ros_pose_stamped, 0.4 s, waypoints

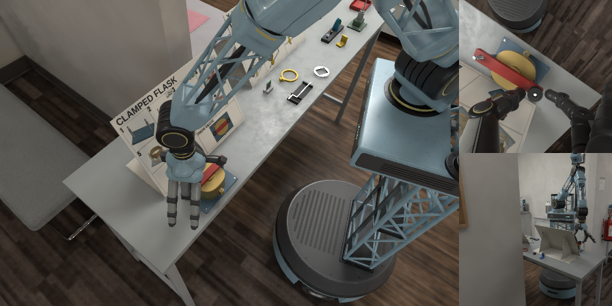R 559 371 114, -3 -4 -100, -23 97 -3, 37, tips 0 -32 176, 30 125 157, 0 29 178, -30 125 157. Base. Camera 303 749 924, 20 -53 -83, -93 -36 0
pose: {position: {x: 0.5594, y: 0.3714, z: 0.1143}, orientation: {x: 0.114, y: -0.993, z: 0.019, w: 0.015}}
gripper: {position: 0.0369}
thumb: {thumb_x: 0.0000, thumb_y: -0.0316, thumb_z: 0.1758}
index: {index_x: 0.0303, index_y: 0.1248, index_z: 0.1569}
middle: {middle_x: 0.0000, middle_y: 0.0287, middle_z: 0.1778}
ring: {ring_x: -0.0303, ring_y: 0.1245, ring_z: 0.1567}
base: {forward: 0.0000, left: 0.0000, turn_left: 0.000}

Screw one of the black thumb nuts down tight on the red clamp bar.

pose: {position: {x: 0.5594, y: 0.3712, z: 0.1140}, orientation: {x: 0.506, y: -0.862, z: 0.009, w: 0.038}}
gripper: {position: 0.0367}
thumb: {thumb_x: 0.0000, thumb_y: -0.0314, thumb_z: 0.1758}
index: {index_x: 0.0303, index_y: 0.1247, index_z: 0.1574}
middle: {middle_x: 0.0000, middle_y: 0.0288, middle_z: 0.1777}
ring: {ring_x: -0.0303, ring_y: 0.1244, ring_z: 0.1566}
